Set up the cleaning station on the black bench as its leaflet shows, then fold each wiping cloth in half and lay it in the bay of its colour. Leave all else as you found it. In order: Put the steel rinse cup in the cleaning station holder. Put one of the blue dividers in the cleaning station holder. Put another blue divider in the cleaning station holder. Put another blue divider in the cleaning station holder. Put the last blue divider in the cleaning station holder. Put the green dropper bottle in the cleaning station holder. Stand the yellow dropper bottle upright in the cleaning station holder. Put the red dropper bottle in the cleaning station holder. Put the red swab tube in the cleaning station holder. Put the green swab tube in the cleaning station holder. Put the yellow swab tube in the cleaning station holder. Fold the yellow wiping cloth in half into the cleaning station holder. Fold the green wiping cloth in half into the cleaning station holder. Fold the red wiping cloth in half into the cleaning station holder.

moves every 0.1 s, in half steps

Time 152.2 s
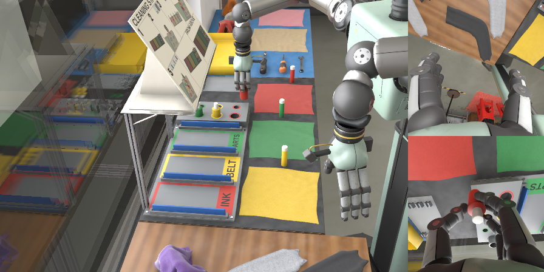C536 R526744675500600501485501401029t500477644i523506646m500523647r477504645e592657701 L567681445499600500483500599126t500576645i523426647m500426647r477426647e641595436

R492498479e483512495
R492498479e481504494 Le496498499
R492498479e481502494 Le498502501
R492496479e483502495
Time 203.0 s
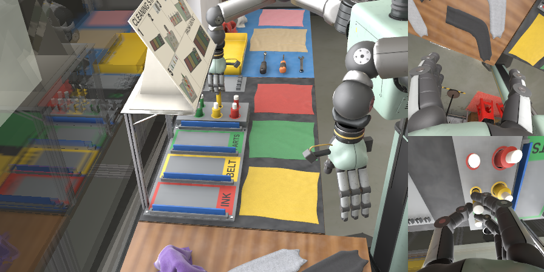C536 R500746674500600496485496401014t500487645i523500645m500519647r477502645e568650690 L566681445499600500483500599126t500576645i523426647m500426647r477426647e641596435

R502506499
R501508498
R500508500
R502510501
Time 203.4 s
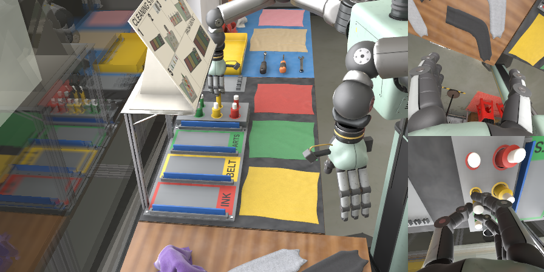C536 R500748674500600496485496401014t500487645i523500645m500519647r477502645e567650690 L566681445499600500483500599126t500576645i523426647m500426647r477426647e641596435

R502510499
R502510499
R502508501t500508497m500486495r500499499
R502508501
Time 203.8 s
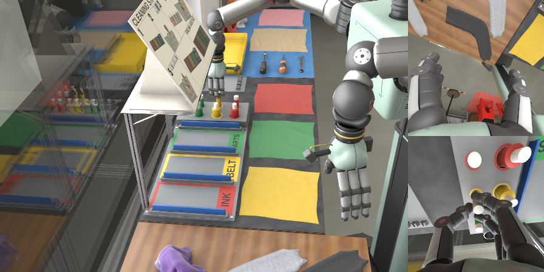C536 R500751675500600496485496401014t500487645i523500645m500519647r477501644e567651689 L566681445499600500483500599126t500576645i523426647m500426647r477426647e641596435

R502510499
R502510499
R502508499
R502506499
